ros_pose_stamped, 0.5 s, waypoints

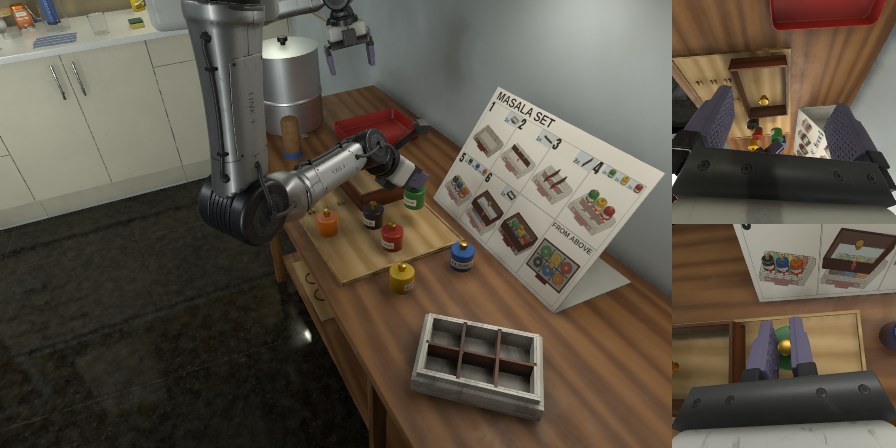R 349 -4 128, 73 25 -64, 32 -95 0, 15. L 277 355 269, 12 -12 -99, 99 3 12, 94. Base. Camera 62 -848 689, 9 79 -61, 98 -16 -6
right_pose: {position: {x: 0.3489, y: -0.0038, z: 0.1275}, orientation: {x: -0.893, y: -0.147, z: -0.419, w: 0.071}}
right_gripper: {position: 0.0149}
left_pose: {position: {x: 0.2770, y: 0.3554, z: 0.2692}, orientation: {x: 0.696, y: 0.713, z: 0.000, w: 0.084}}
left_gripper: {position: 0.0940}
base: {forward: 0.0000, left: 0.0000, turn_left: 0.000}

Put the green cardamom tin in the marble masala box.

right_pose: {position: {x: 0.3605, y: -0.2050, z: 0.1475}, orientation: {x: -0.904, y: -0.010, z: -0.427, w: 0.008}}
right_gripper: {position: 0.0002}
left_pose: {position: {x: 0.2768, y: 0.3555, z: 0.2690}, orientation: {x: 0.696, y: 0.714, z: 0.000, w: 0.084}}
base: {forward: 0.0001, left: 0.0000, turn_left: 0.000}
